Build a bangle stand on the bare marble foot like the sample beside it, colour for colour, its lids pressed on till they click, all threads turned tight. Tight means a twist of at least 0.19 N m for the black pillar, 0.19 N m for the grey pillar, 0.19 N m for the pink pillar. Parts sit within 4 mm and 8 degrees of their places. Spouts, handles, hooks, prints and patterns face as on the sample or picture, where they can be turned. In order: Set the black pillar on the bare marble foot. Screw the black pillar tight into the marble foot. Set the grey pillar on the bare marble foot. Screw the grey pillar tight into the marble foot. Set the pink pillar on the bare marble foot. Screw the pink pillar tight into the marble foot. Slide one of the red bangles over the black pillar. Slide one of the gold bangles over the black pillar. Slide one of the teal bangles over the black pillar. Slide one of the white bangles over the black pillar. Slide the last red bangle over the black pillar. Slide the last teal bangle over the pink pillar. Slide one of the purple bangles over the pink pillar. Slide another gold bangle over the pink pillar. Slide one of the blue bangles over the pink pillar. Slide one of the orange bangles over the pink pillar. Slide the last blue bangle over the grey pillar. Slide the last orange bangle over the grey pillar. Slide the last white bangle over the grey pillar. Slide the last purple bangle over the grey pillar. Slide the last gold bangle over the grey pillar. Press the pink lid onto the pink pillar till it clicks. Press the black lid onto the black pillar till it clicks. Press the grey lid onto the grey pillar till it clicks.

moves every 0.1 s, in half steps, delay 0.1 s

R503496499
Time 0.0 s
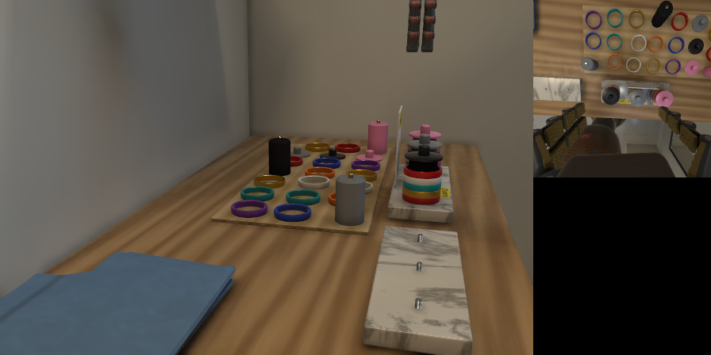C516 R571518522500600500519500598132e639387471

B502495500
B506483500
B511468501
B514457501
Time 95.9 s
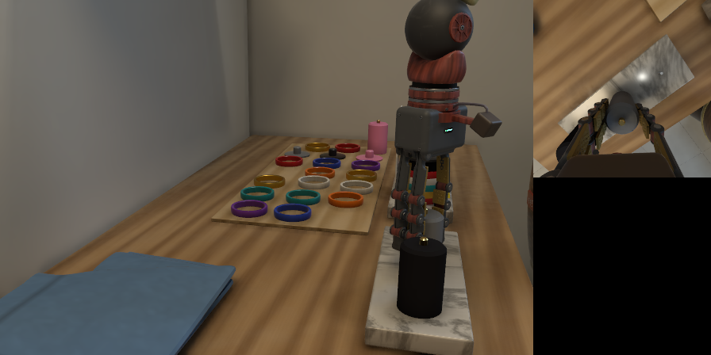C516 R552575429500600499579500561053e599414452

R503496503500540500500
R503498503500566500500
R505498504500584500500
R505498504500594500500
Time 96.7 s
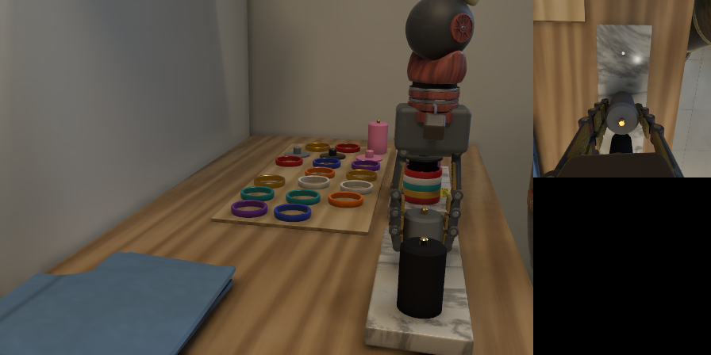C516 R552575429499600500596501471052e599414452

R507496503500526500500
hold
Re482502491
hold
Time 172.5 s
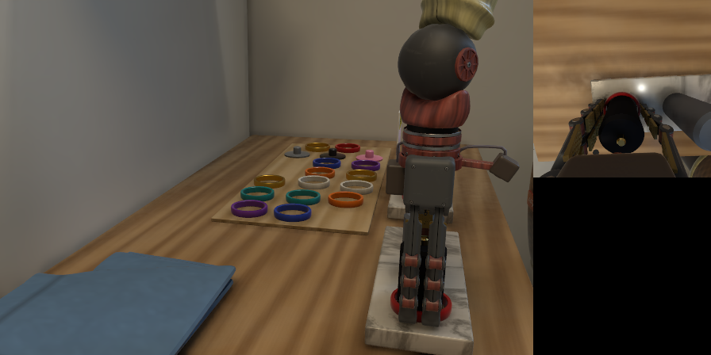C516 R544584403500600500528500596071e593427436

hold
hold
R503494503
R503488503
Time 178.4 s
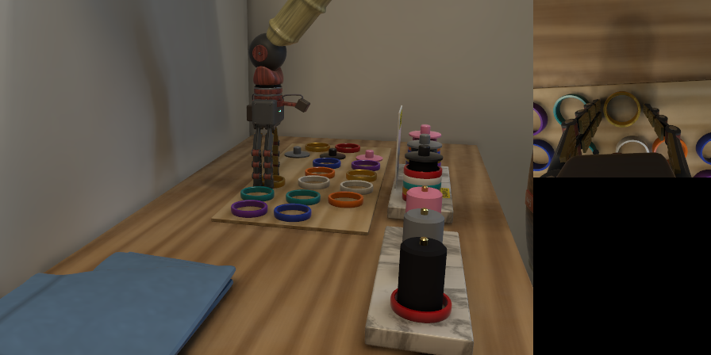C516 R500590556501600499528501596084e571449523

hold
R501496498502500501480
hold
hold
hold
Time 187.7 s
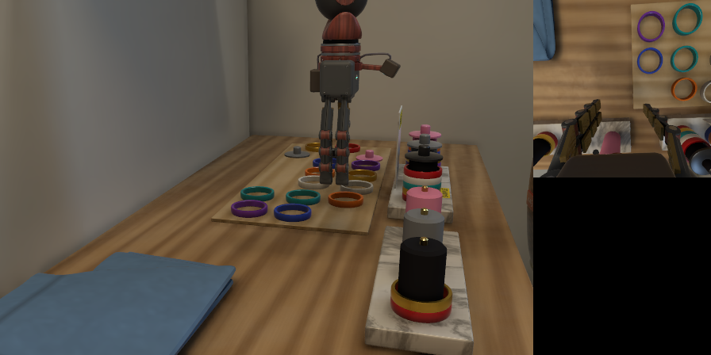C516 R528564478501600499528501596084e593411479

R475540623
R473540625
R474540621
R477538613
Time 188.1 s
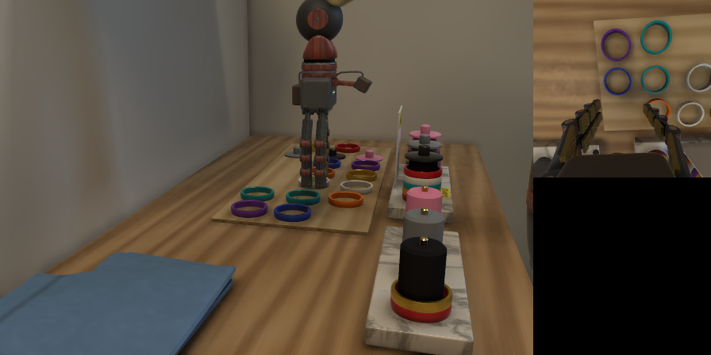C516 R521575508501600498528501596084e584422496

R482530596
R485524576
R488514551
R495508530
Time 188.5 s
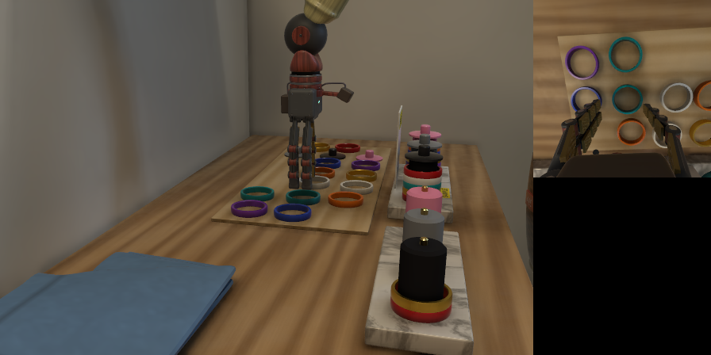C516 R518580524501600499529501596084e581427504

R497502512
R501500503
hold
hold
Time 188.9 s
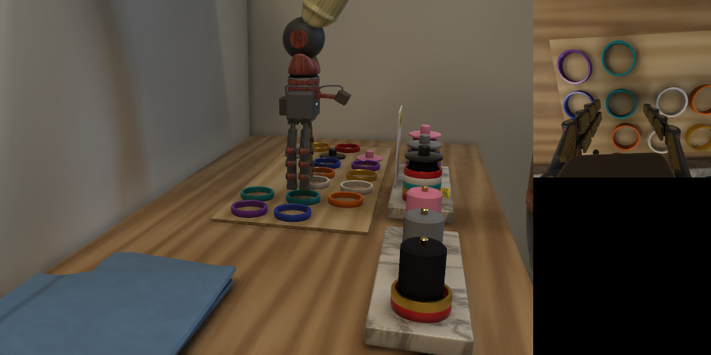C516 R517581526501600499528500596084e580429507

hold
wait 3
R501506498
R501516498
R501528498
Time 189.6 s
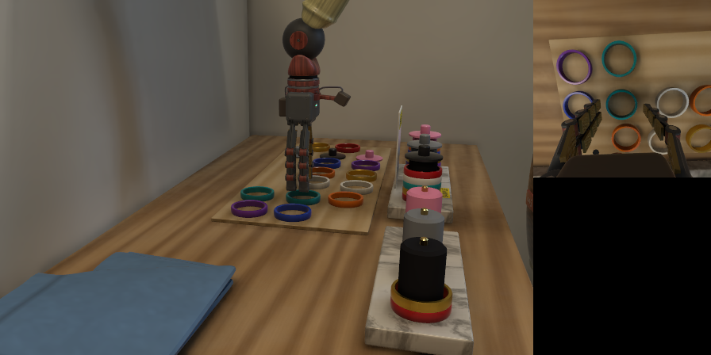C516 R517583526501600500528500596084e580430507

R501532498
R503526499
R503514499
R504504500
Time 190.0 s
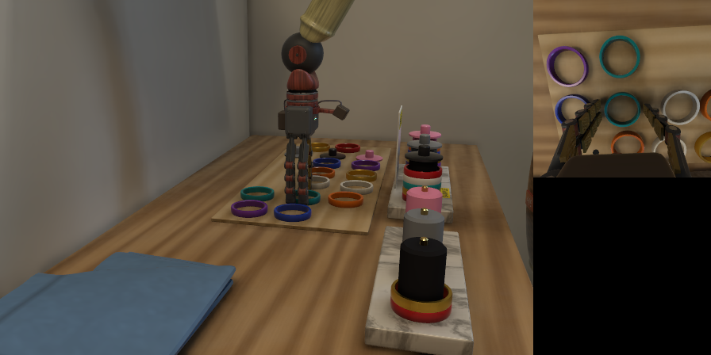C516 R517589526501600500528500596084e577434507

R504500500
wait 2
R502498501500500500480
hold
Re489500502
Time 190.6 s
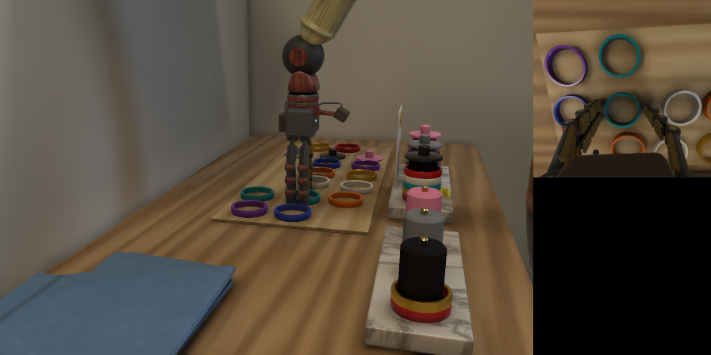C516 R517590525501600500528500596084e577435507

hold
hold
hold
hold
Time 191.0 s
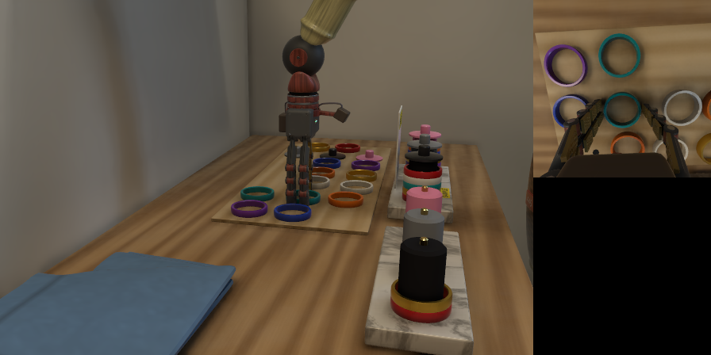C516 R517590525501600500528500596077e576435507

hold
hold
hold
R502488501500500500490
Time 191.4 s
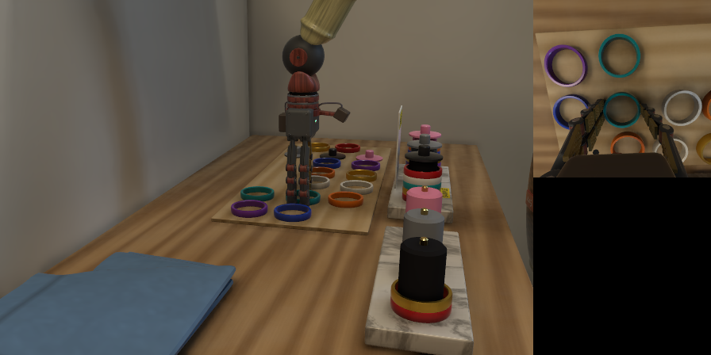C516 R517590525501600500528500596071e576435507

R502474501
R504458491
R508448473
R516444444
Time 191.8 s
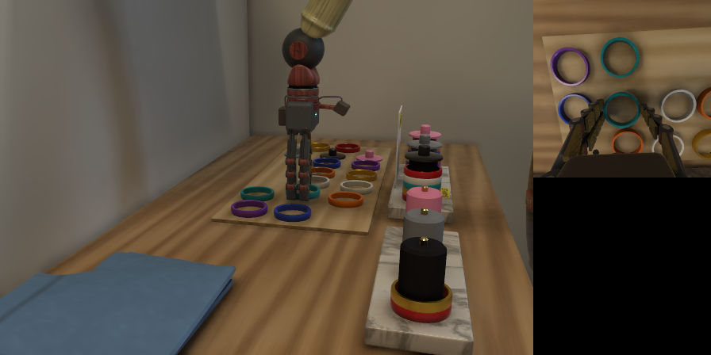C516 R517585525501600500528500596071e578431506

R522446412
R527450388
R528452378
R529452376
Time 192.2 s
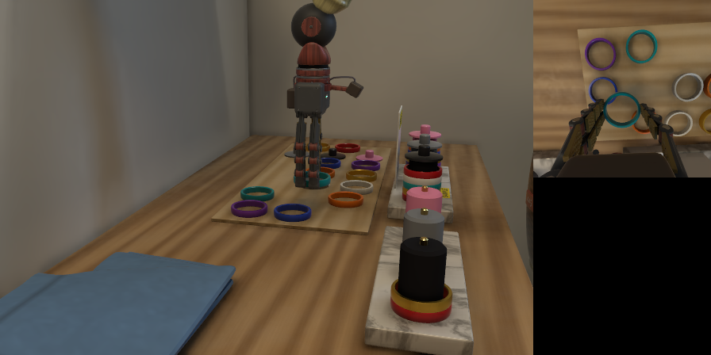C516 R521574508500600500529500596071e584421496

R529454376
R529454376
R531454377
R531456377
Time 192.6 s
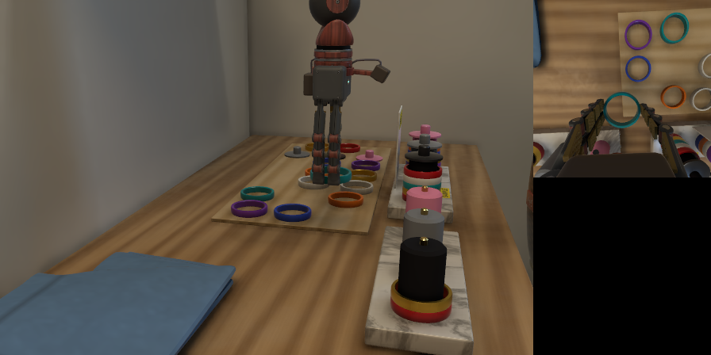C516 R528563478500600501529499596071e594410477

R532460375
R531468372
R529476372
R531484371
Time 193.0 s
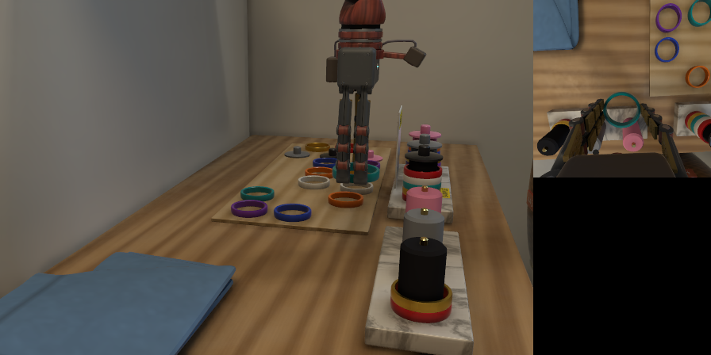C516 R533557454500600501529499596071e599407468

R530490370
R529496372
R530502374
R529506389
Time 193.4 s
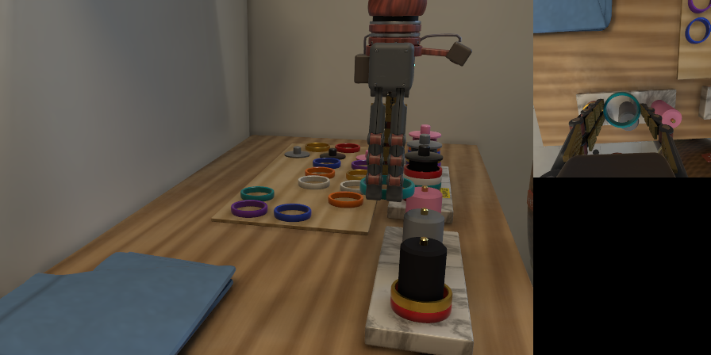C516 R539555426500600501528499596071e603407454

R523508408
R517508434
R510506459
R505506481
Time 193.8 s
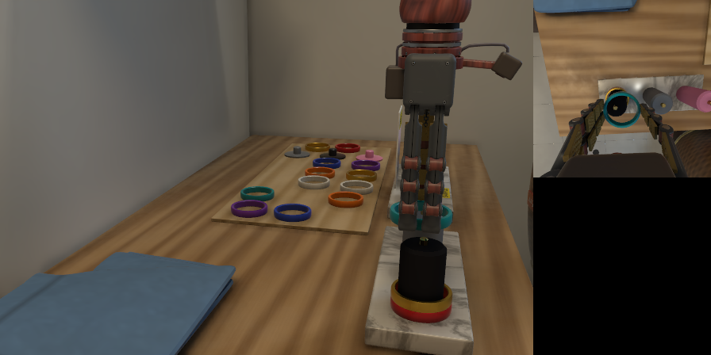C516 R544557406501600501528499596071e604410444

R504502495497500501500
hold
R502494501
R502496501
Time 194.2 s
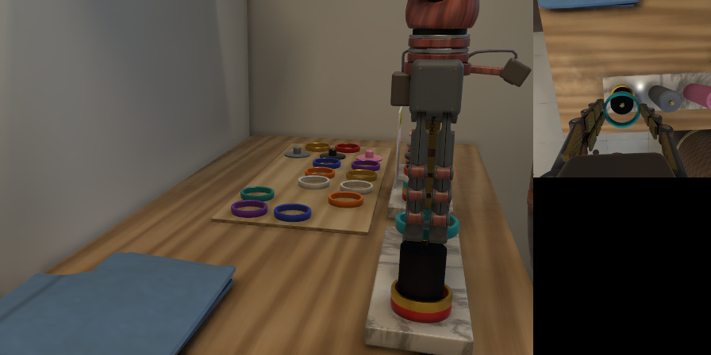C516 R544558403500600500528500596071e604411443

R502504501
R501514503
R503530503
R503550503
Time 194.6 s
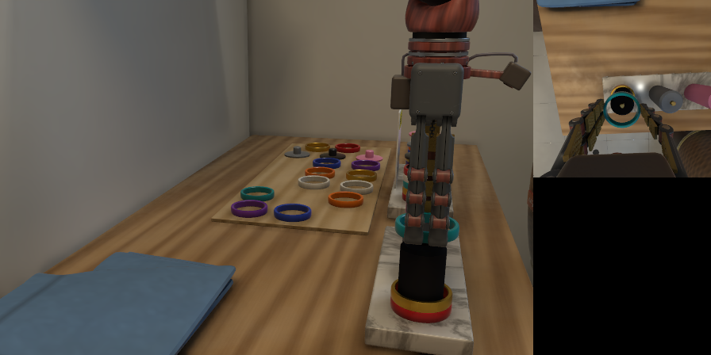C516 R544560403500600500528500596071e603412442

R504560501
R502554501
R502540501
R503526503
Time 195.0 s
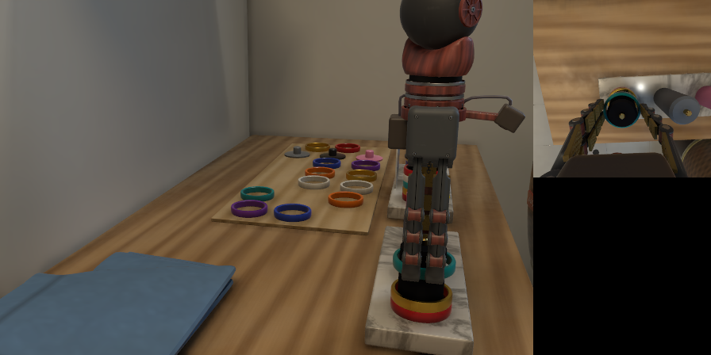C516 R544572403501600500528500596071e598419439

R503516503
R504512501
R502508501
R502502501
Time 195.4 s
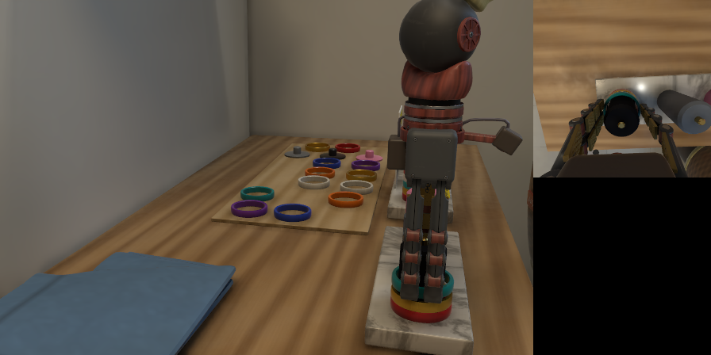C516 R544577403500600500528500596071e596422438

hold
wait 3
R503496503
hold
hold
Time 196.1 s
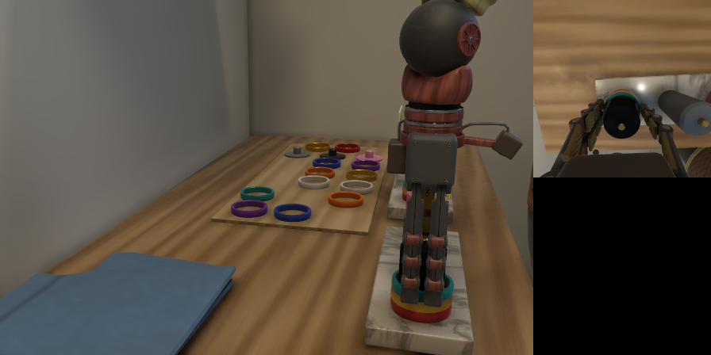C516 R544578403500600500528500596071e595422437

hold
R502496501500500500513
hold
hold
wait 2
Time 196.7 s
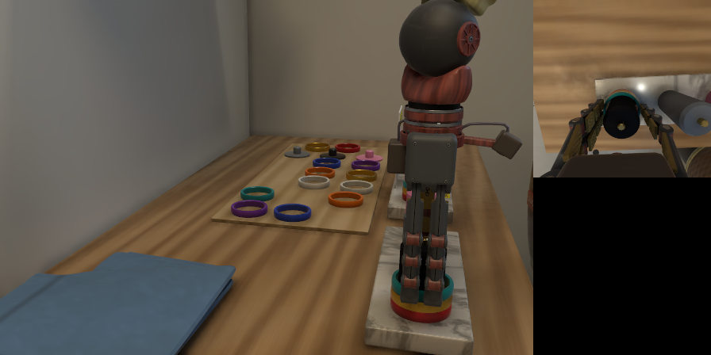C516 R544578403500600500528500596072e595422437

hold
hold
hold
R503488503
R503476503
